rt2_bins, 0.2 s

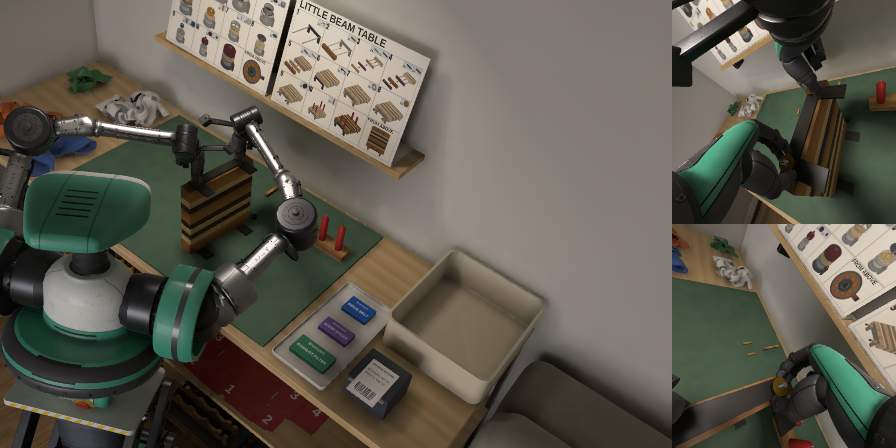R 655 -133 1081, 0 0 -100, 97 23 0, 23, tips 15 27 125, 24 66 125, 6 64 126, -10 40 66, -21 39 60. L 525 -55 1081, 0 0 -100, -96 -27 0, 19, tips 15 -29 124, 23 -63 125, 6 -63 125, -10 -43 56, -22 -42 51. Base. Camera -799 -521 2232, 74 5 -67, 19 -97 14

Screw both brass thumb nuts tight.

0 128 128 128 128 128 128 244 130 144 122 127 118 125 127 120 125 128 128 126 129 128 125 128 128 128 128 128 128 244 128 128 128 128 128 128 128 128 128 128 128 128 128 128 128 128 128 128
